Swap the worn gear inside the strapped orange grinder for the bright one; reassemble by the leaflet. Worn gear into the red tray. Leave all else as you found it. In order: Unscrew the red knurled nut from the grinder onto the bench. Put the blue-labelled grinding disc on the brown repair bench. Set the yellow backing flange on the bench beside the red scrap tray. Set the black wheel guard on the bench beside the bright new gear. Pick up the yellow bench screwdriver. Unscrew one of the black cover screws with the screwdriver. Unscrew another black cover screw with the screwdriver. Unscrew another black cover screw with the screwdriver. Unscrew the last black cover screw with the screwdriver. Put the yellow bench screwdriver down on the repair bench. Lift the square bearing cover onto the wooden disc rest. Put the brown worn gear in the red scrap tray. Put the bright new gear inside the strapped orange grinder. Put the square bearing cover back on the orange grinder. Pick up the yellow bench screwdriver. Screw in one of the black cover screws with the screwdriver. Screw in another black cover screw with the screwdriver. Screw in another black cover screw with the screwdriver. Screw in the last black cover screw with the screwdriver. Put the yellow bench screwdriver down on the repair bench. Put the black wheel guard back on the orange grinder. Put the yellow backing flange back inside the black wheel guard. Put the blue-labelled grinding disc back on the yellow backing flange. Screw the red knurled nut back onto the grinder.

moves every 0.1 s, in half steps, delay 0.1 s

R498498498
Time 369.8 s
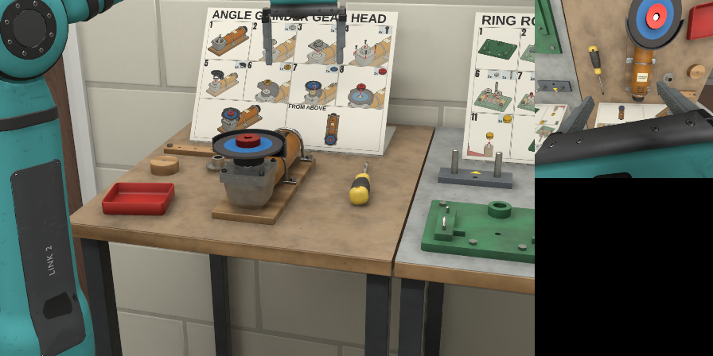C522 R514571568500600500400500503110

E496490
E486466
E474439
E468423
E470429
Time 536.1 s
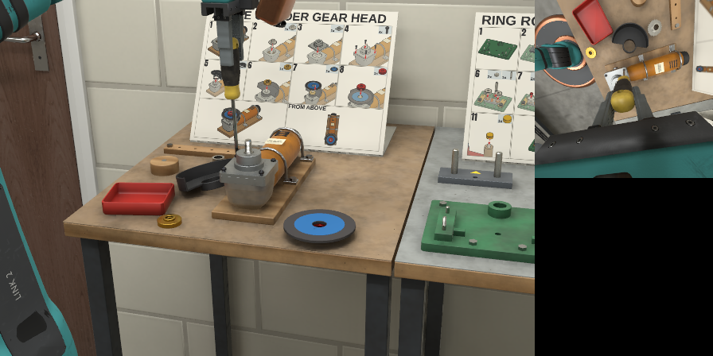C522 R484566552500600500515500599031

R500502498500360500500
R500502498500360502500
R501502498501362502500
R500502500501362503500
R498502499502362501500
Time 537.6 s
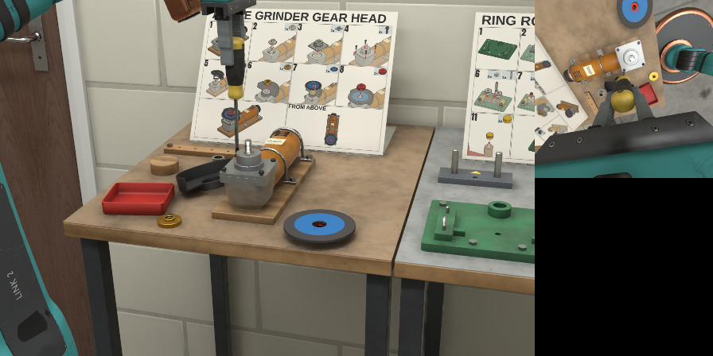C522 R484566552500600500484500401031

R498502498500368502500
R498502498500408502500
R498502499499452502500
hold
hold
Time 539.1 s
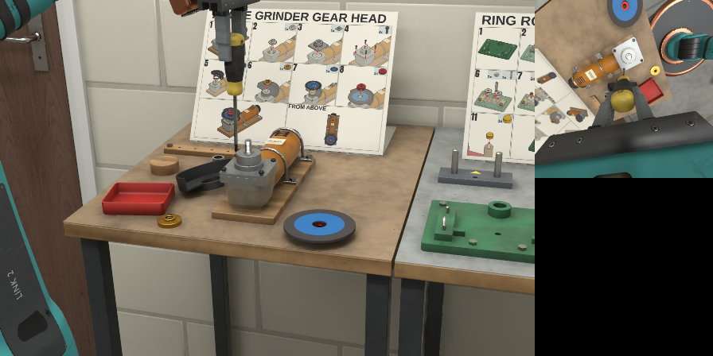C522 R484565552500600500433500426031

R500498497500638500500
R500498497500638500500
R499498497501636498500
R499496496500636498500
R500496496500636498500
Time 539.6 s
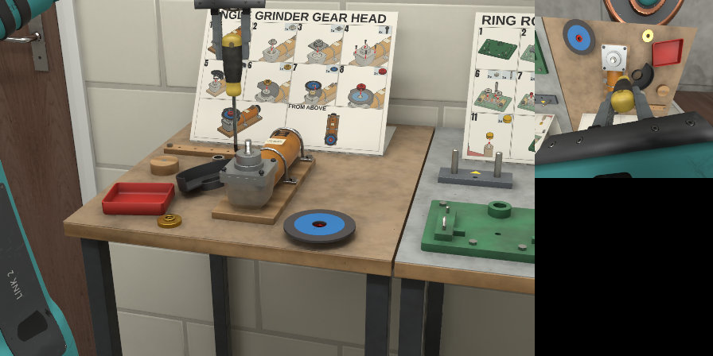C522 R484565552500600500402500521031

R499496496500638500500
R499498498500638500500
R498498497500638500500
R497498497500636500500
R498498496500636500500
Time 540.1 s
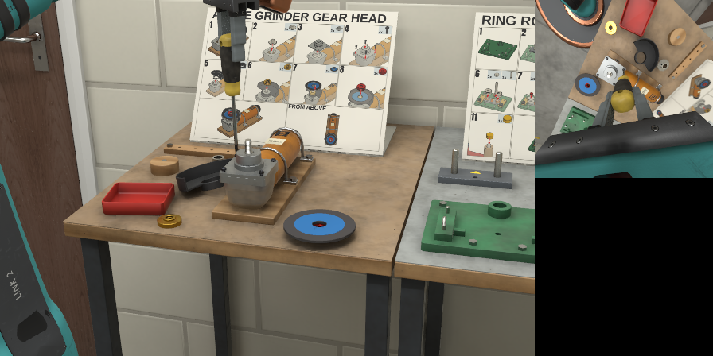C522 R484565552500600500469500595031

R499498497498636499500
R498498498498638500500
R498496498500638500500
R497496499500638500500
R497498499500630500500
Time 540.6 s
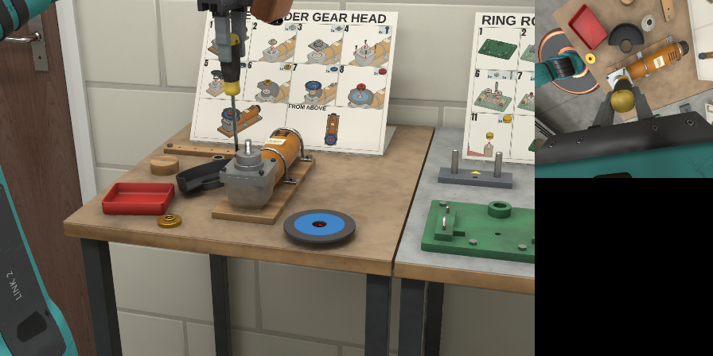C522 R484565552500600500567500574031

R499506499500590500500
R500512497500538500500
R499512497500468500500
R499506497500414500500
R499502497500378500500
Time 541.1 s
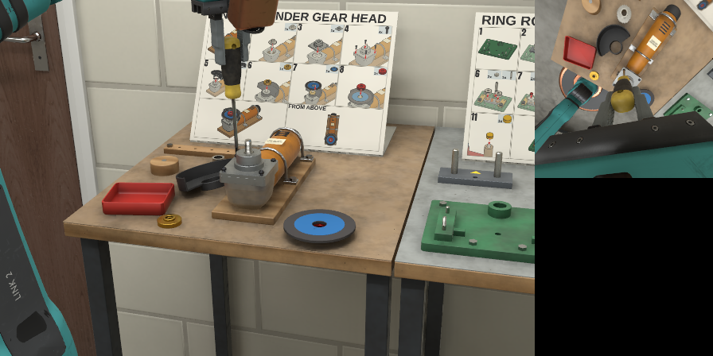C522 R484566552500600500578500562031

R501502498500364500500
R500502497500362500500
R501502497500362500500
R499502498500362500500
R500502498500360500500
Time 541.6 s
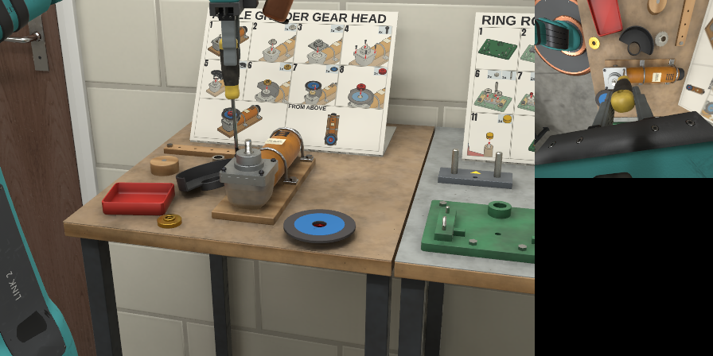C522 R484566552500600500488500599031

R500502500500360500500
R501502498499360502500
R501502498501362503500
R500502500501362501500
R499502498501360502500
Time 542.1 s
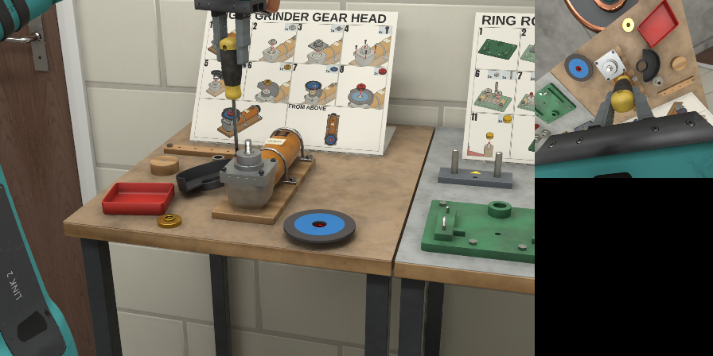C522 R484566552500600500408500539031

R497502499500360500500
R500502498500360502500
R498502500500362502500
R500502500500362502500
R498502499499362502500
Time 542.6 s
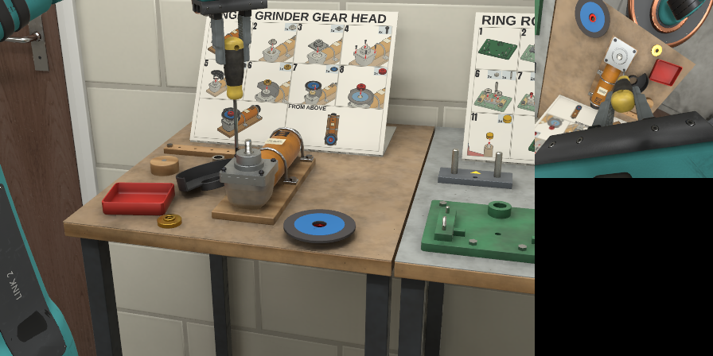C522 R484566552500600499420500440031

R498502499502360501500
R499502498501360502500
R499502498500360500500
R498502499500368500500
R498502498500408500500
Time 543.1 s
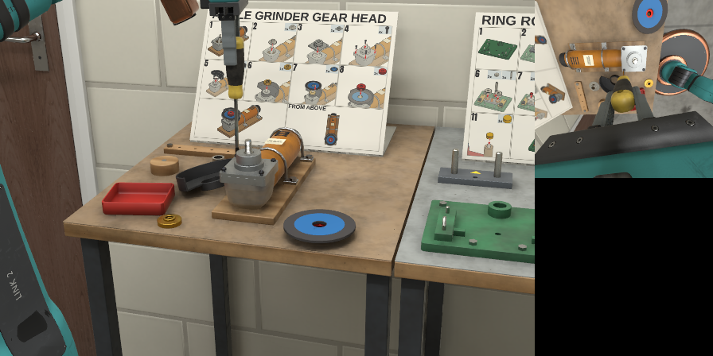C522 R484566552500600500511500401031

R498502498500452502500
hold
hold
hold
R499494497500514500500
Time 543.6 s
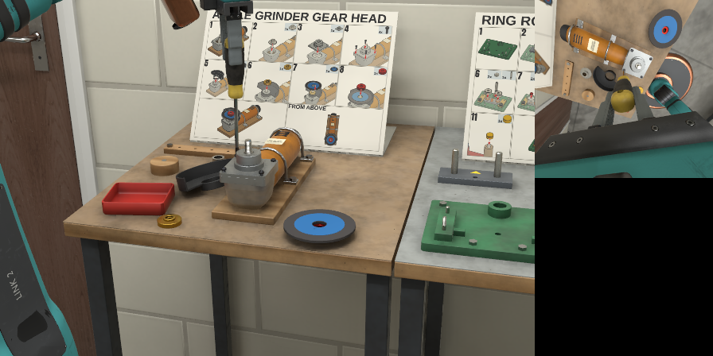C522 R484566552500600500531500405031

R499488497500534500500
R499486497500568500500
R500490498500596500500
R500494498500616500500
R500498498502622500500
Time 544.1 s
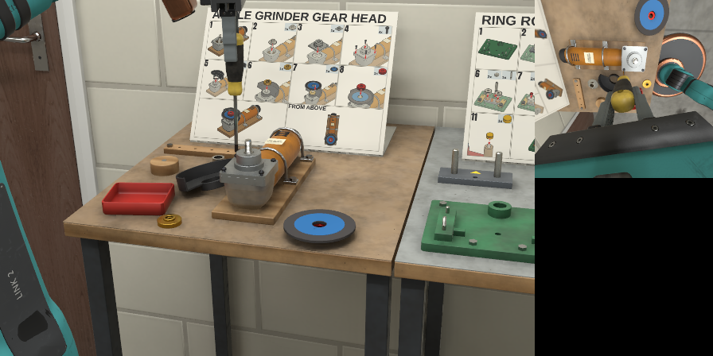C522 R484565552500600499479499402031

R500498498502624500500
R499498498502624499500
R501496497500624500500
R500498497500624500500
R499498497500624500500
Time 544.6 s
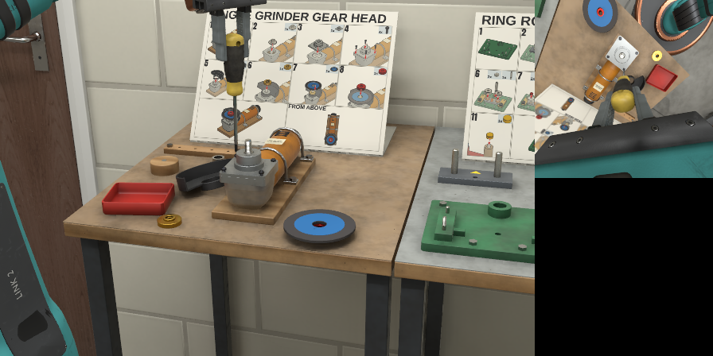C522 R484565552500600500408499460031

R499498497501624498500
R499496496500624498500
R498496496500624500500
R499498496500624500500
R499498498500624500500
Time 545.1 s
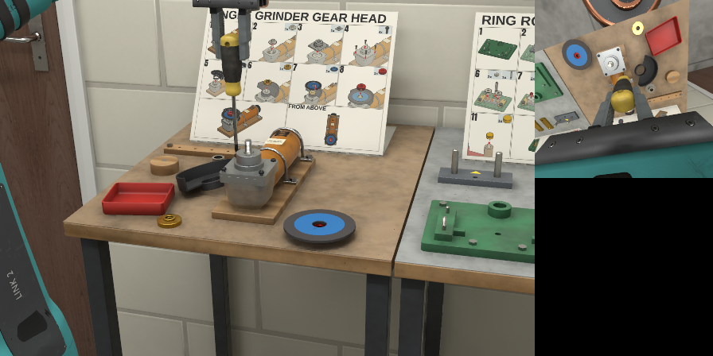C522 R484565552500600500414500551031

R499498498500624500500
R497498497500618500500
R498506496500582500500
R499512497499534497500
R501510498501466498500
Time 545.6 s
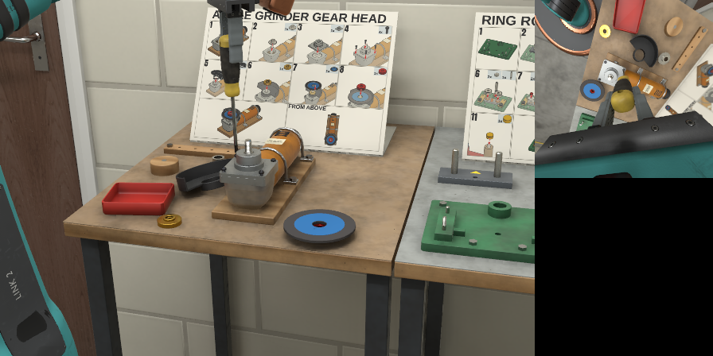C522 R484566552500600500469500595031

R500506500500412500500
R500502500500378500500
R500502500500366500500
R499502499501362501500
R499502498501362502500
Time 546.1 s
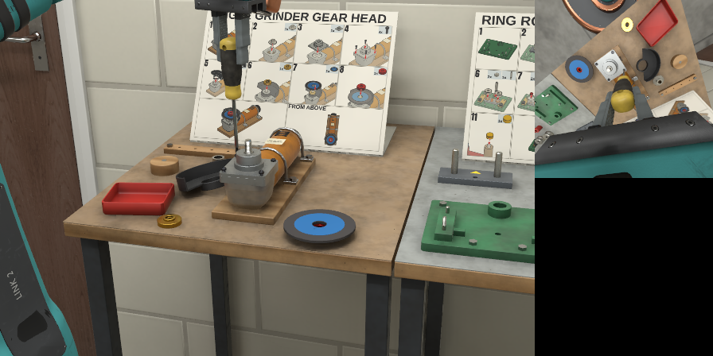C522 R484566552500600499409500542031

R499502498501362502500
R500502498500362502500
R498502500500360502500
R498502500500360500500
R498502499500360500500
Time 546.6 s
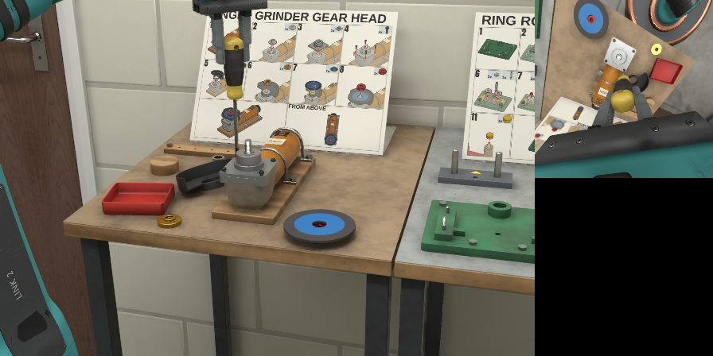C522 R484566552500600499418500442031

R498502499502362501500
R499502499500362503500
R499502498498362501500
R497502499500362500500
R498502498500368500500
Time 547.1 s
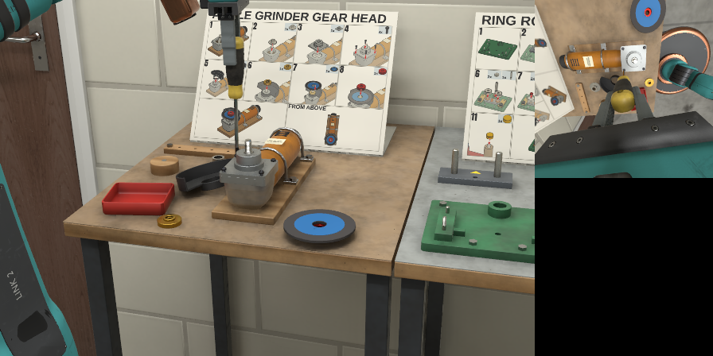C522 R484566552500600500509500400031

R498502498500408500500
R499502498499452502500
hold
hold
R499502497500498500500
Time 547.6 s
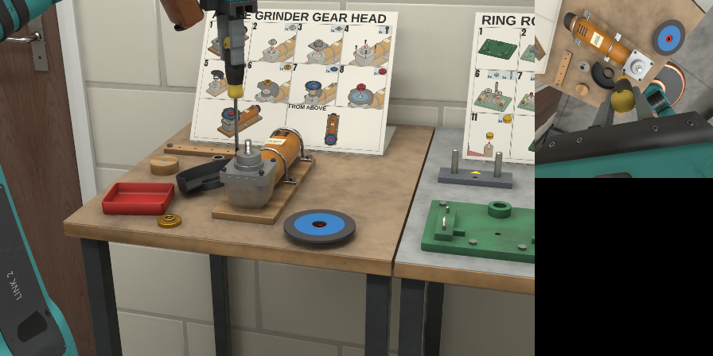C522 R484566552500600500548500412031

hold
R499500497500502500500
R499494497500516500500
R499488497500536500500
R499486497500572500500
R499490497500604500500
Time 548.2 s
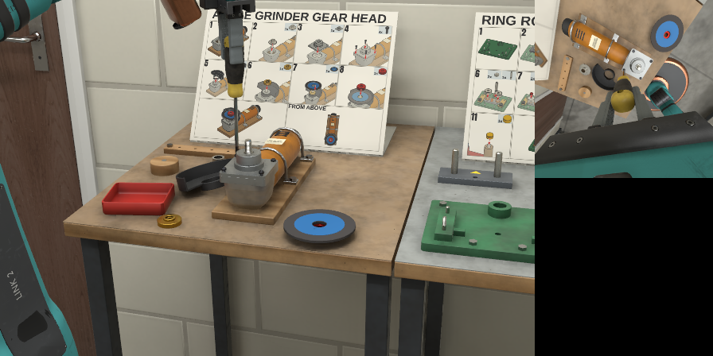C522 R484565552500600499529499404031

R501494498502626501500
R500498498502634500500
R500498498502636500500
R499498498500638500500
R501496497500638500500
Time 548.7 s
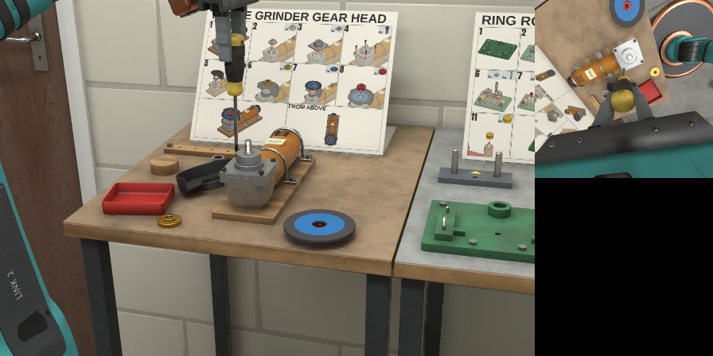C522 R484565552500600500436500424031

R500496497500638500500
R500498497501636498500
R499498497501636498500
R499498496500636498500
R500498496500638500500
